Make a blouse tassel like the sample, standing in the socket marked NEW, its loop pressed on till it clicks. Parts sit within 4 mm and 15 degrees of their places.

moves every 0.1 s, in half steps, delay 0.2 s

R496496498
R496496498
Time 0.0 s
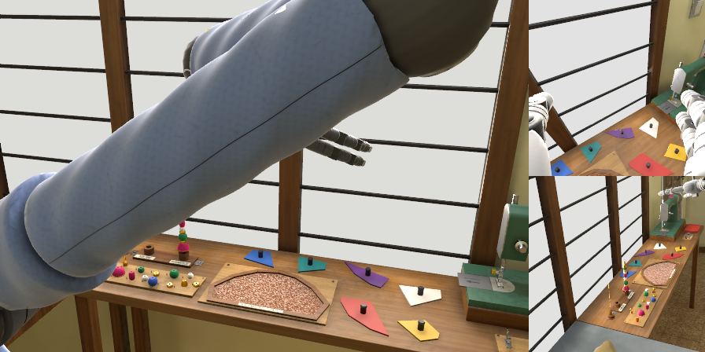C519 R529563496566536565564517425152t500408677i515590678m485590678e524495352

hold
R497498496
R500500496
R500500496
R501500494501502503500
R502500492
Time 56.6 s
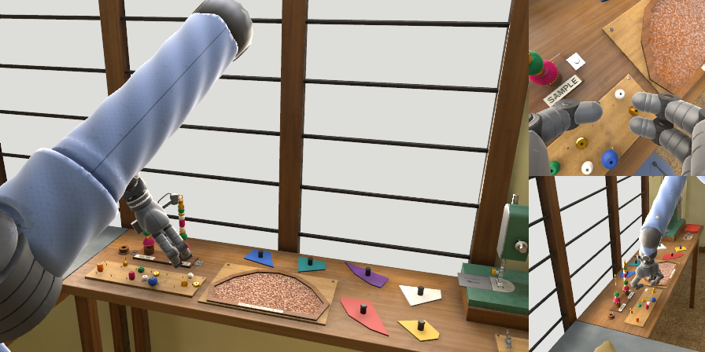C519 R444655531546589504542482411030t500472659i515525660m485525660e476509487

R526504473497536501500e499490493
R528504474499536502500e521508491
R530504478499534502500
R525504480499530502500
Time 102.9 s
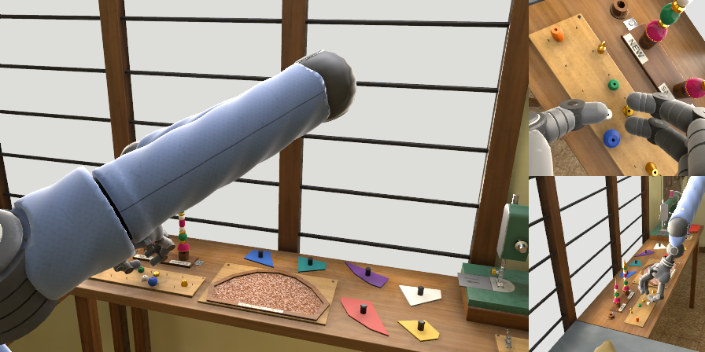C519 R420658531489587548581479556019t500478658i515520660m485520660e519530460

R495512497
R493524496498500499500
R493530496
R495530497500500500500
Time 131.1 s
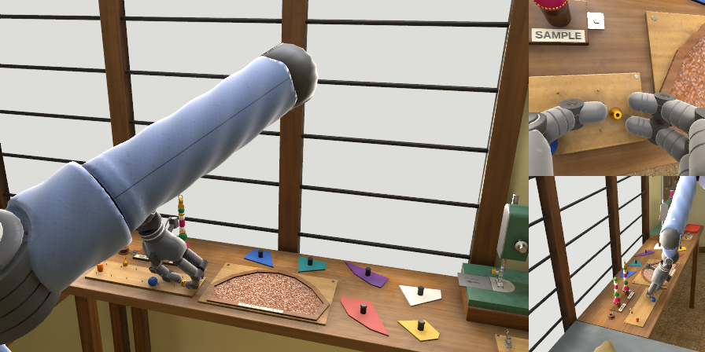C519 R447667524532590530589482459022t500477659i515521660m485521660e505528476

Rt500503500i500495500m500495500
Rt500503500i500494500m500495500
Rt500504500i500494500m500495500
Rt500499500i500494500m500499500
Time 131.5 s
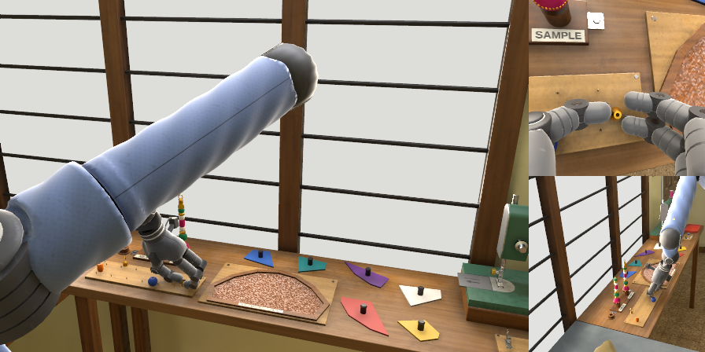C519 R447667524532590530589482459010t500483659i515515661m485515660e505528476

Rt500499499i500494499
Rt500502498i500499499m500497499
Rt500505497i500499498m500496498
Rt500505498
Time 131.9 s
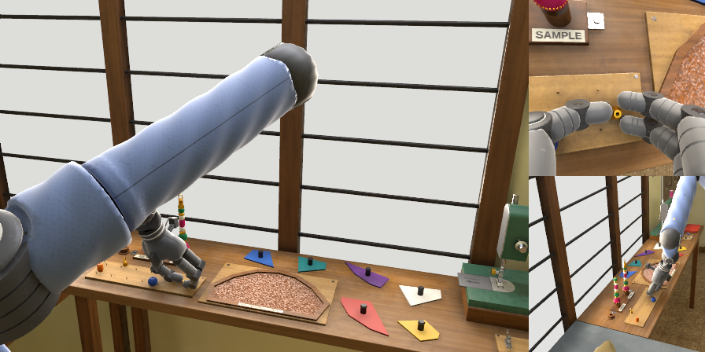C519 R447667524532590530589482459006t500483659i515508660m485514660e505528476

Rm500495498
hold
Rm500495498
hold
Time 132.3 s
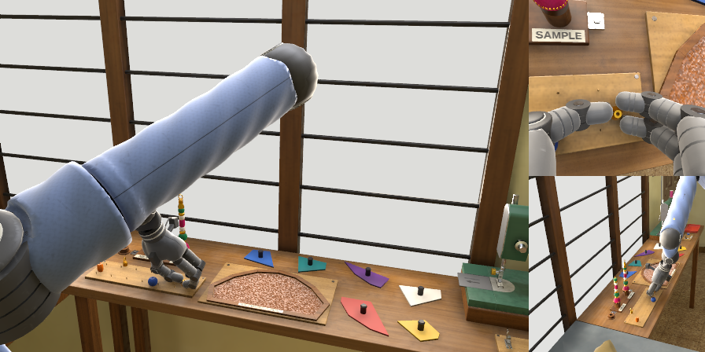C519 R447667524532590530589482459005t500484659i515508659m485515660e505528476

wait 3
R498492499
R498480499
R496478498
R496486498
hold
Rt500503499i500501501m500495498
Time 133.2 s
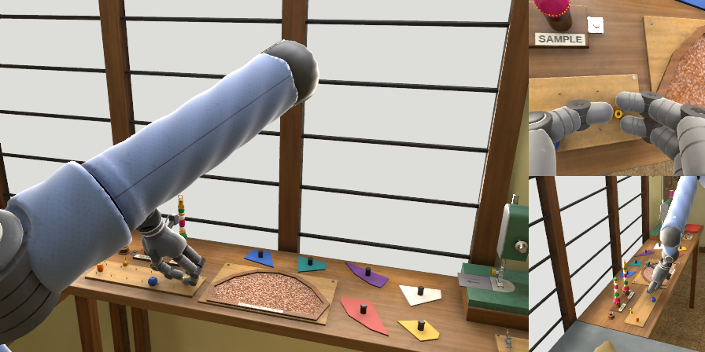C519 R447664524532590530589482459005t500484659i515508659m485515661e505526475

Rt500502499m500496498
R498486499e505492491
R496468498500498500500e507480483
R492448502500494500500e510470474
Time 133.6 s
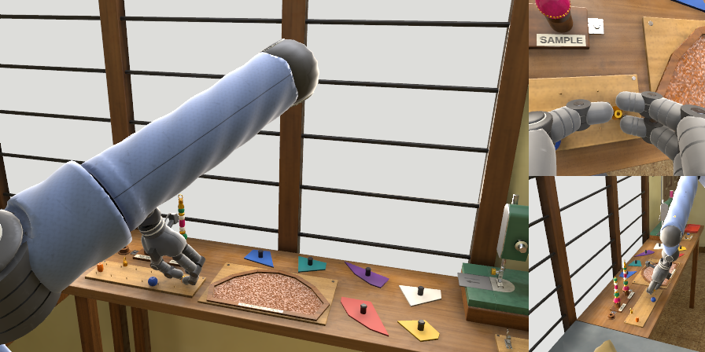C519 R447664524532590530589482459005t500484659i515508659m485515661e505525474

R484430512500486500500e509462466
R476420523500482500500
R465418535501482498500
R455424544499480497500
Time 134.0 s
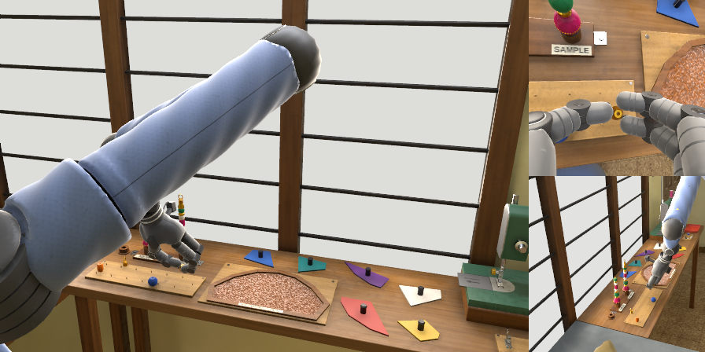C519 R445652526530590532592482465005t500484659i515508659m485515661e506516468

R451428548498480499500
R449432552500482500500e479470497
R446436552500482500500e473470503
R445440554501480498500e472476510
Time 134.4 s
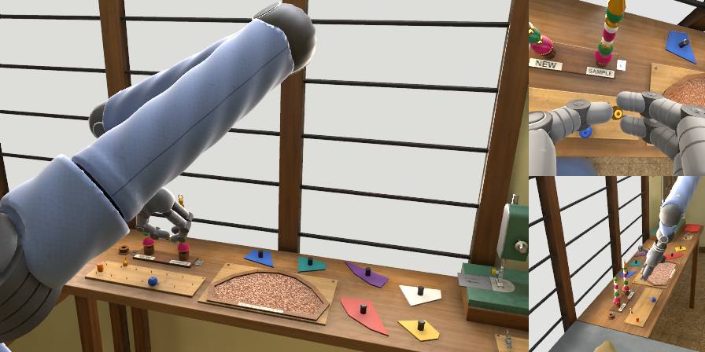C519 R436636536525590536596481479005t500484659i515508659m485515661e500508468

R443444558501480498500e473482512
R443454558500480500500e472490517
R444462556502482501500e474494518
R451474548502486501500
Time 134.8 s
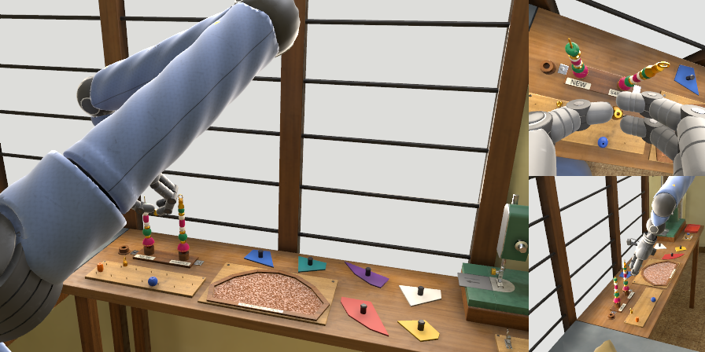C519 R424624549521590539598480493005t500484659i515508659m485515661e492503471

R462488536503488499500m500495498
R475496520m500496498
hold
R496498500500498500500
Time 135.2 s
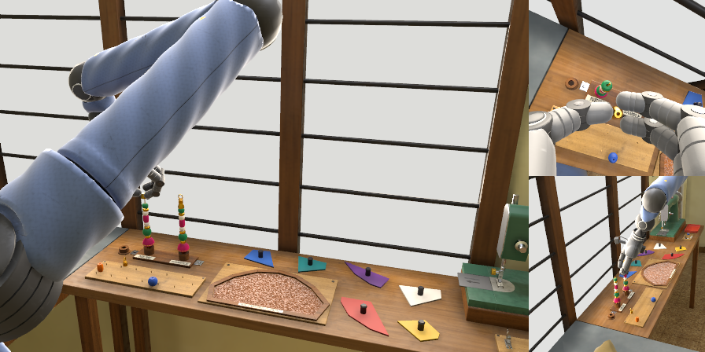C519 R415620559517590541598480503005t500484659i515508659m485515661e487502475

R498498499
hold
hold
R497498514501500503500
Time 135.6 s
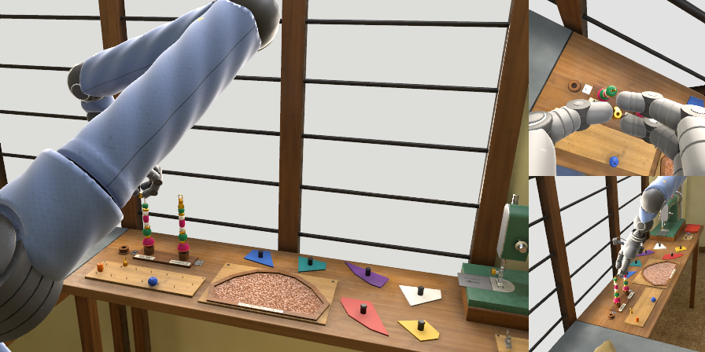C519 R414620559517590541598480504005t500484659i515508659m485515661e487502475

R498498529
R498498533501500503500
R495498529501500503500
R496500516
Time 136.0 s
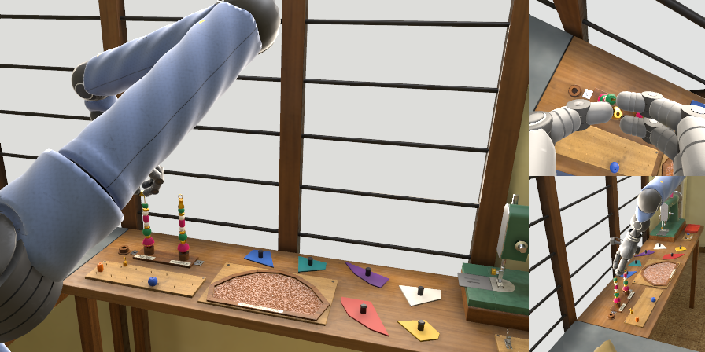C519 R414620564515590541598482504005t500484659i515508659m485515661e487504476

R497504505
R496510498
R497514496
R498516499
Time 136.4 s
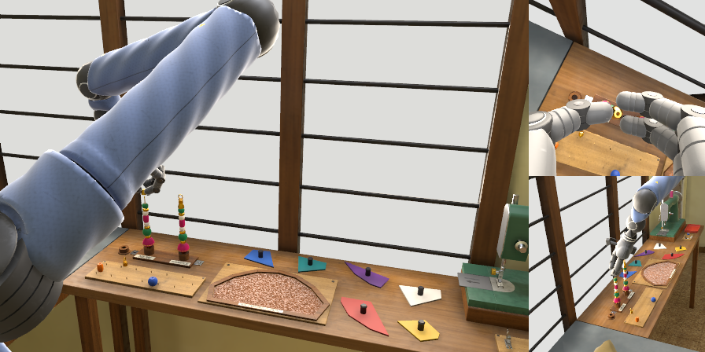C519 R414622567514590541598483504005t500484659i515508659m485515661e487506478

R498514499
R496516498
R496516498
R496510498e500506504
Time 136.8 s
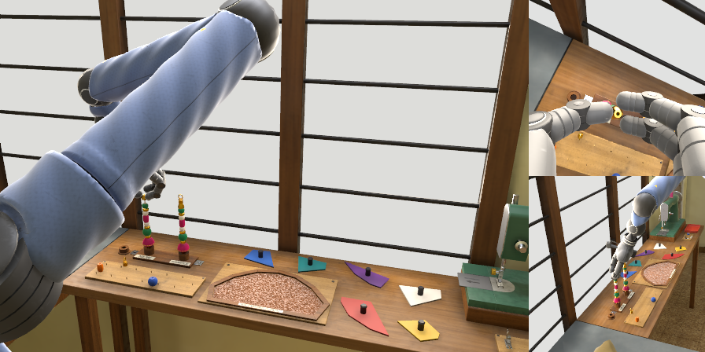C519 R414626567514590541598483504005t500484659i515508659m485515661e487508479

hold
hold
hold
Rt500501499m500497498
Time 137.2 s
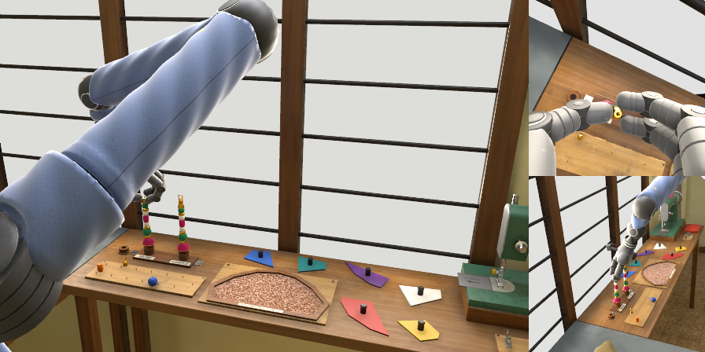C519 R414627567514590541598483504005t500484659i515508659m485515661e487508480

R498498499m500499500
Rt500499500i500501500m500501500
Rt500498500i500503500m500503500
Rt500496500i500504500m500504500
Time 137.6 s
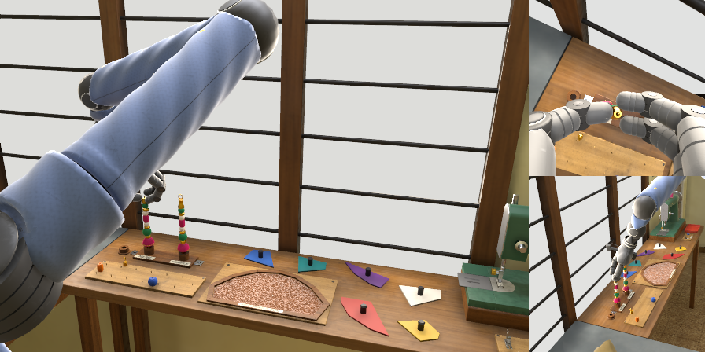C519 R414628567514590541598483504005t500484659i515509659m485515661e487508480

Rt500493500i500512501m500507500
Rm500505500
Rt500497499
Ri500503500
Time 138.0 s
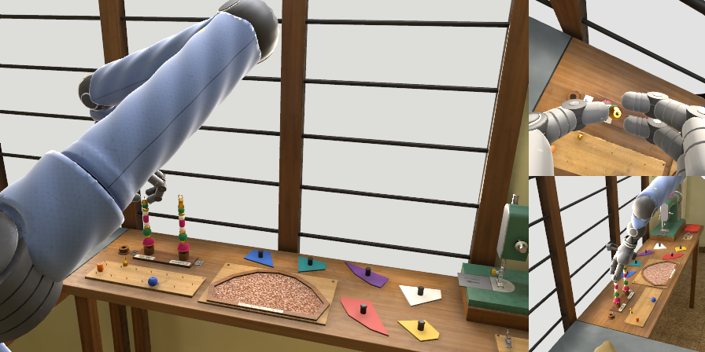C519 R414628567514590541598483504020t500477659i515519660m485521661e487508480

hold
R497496496m500500499
R499492481
R499490461500502500500
R495498443500508500500
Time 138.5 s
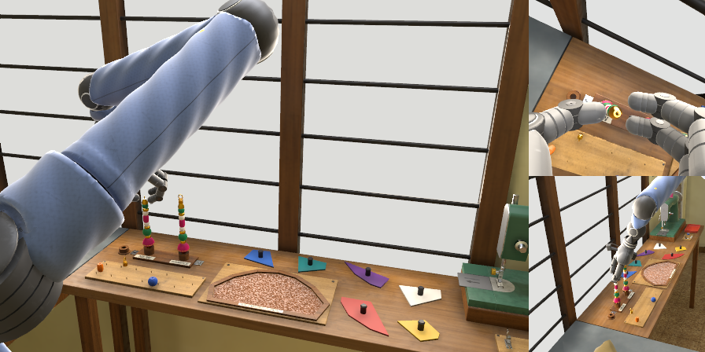C519 R414627566514590541598483504023t500476658i515521660m485522660e488508479

R491510438497514501500
R483530452495524502500
R480550471493532501500e454514543
R476560482493534501500e443522553
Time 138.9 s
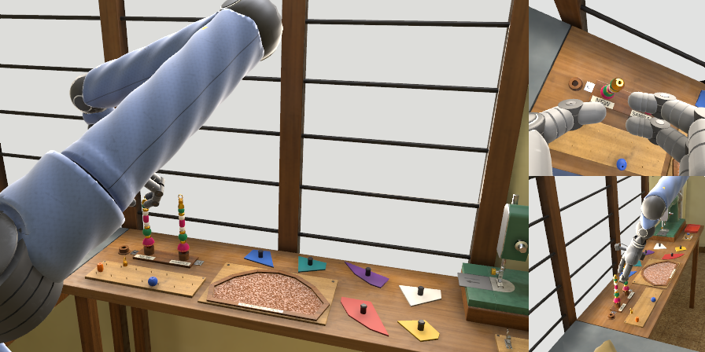C519 R413629554516590540599484496023t500476658i515521660m485522660e486507479

R475560486493534501500e435510548
R477560487493534501500e426500544
R477558487496532500500e435516544
R478558490496532500500e452538546
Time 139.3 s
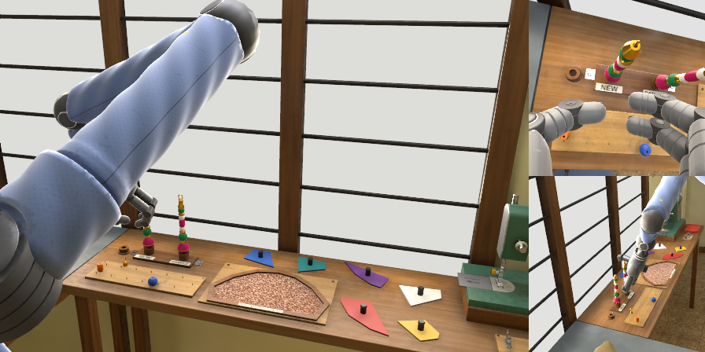C519 R409642551525592530595484472023t500476658i515521660m485522660e472508490

R480560491495532502500e461548547
R482550492495528502500e466540536
R483536493496520500500e469518524
R489516494497510501500e478504511
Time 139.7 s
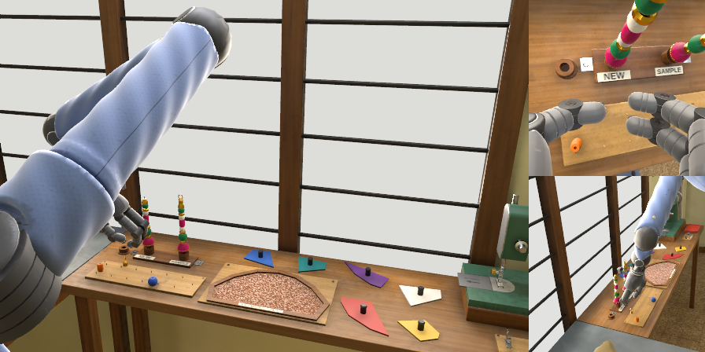C519 R405655548530593520585483451023t500476658i515521660m485522660e462516499

hold
hold
hold
hold
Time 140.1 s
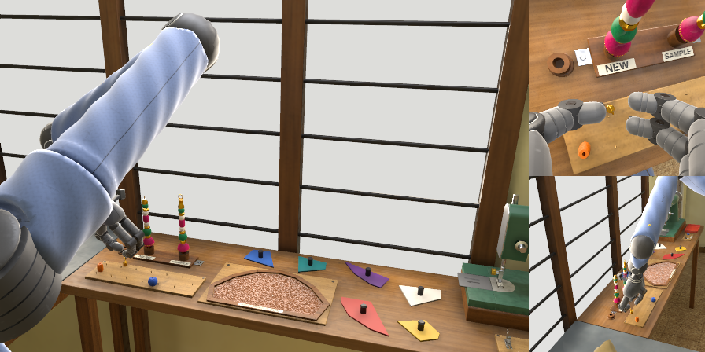C519 R404659548531594516582482445023t500476658i515521660m485522660e459516500

hold
R498510504t500501500i500499500m500499500
R497524505501500498500t500504499i500496499m500497499
R497534505t500502500i500498500m500499500
